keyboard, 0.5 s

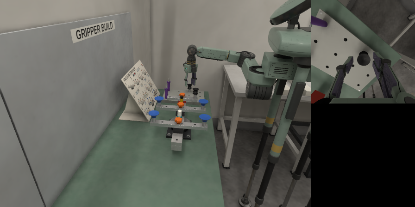R 250 550 1424, 0 100 0, 88 0 47, 53. Base. Camera 644, -1 45 89, 100 1 0

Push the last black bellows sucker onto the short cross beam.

> f19
